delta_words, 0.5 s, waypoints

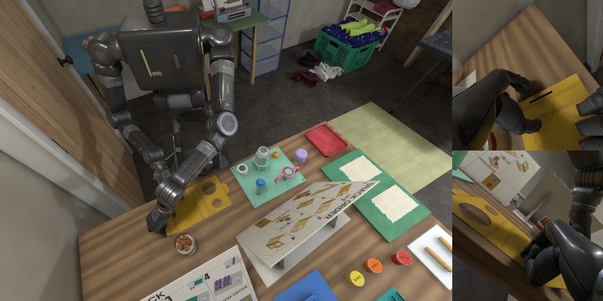R -227 820 346, 30 81 -51, 50 -58 -64, 0, tips 21 44 80, 17 47 124, 6 43 75, -10 40 67, -22 38 60. L -270 797 238, 13 99 8, 83 -15 53, 65, tips 15 -10 125, 23 -102 126, 7 -78 126, -10 -40 66, -21 -39 60. Base. Camera 830, -3 81 58, 100 4 0

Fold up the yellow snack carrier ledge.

R left 3 down 8 near 1 tipleft 1t500500500i499504501m500500501r500500500l500500500 L left 5 down 7 near 3 tipleft 1 close 10t500494500i500498500m500510500r500500499l500500500 B500500500
